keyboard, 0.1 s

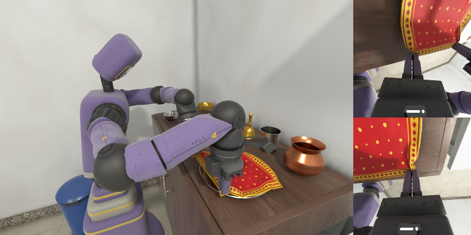R 91 299 288, 0 100 0, 30 0 -95, 2. L 41 300 444, 14 89 -43, 28 -46 -85, 2. Camera 350, -2 37 93, 100 7 0

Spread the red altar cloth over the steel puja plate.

R> x2 L> a1 w1 x2
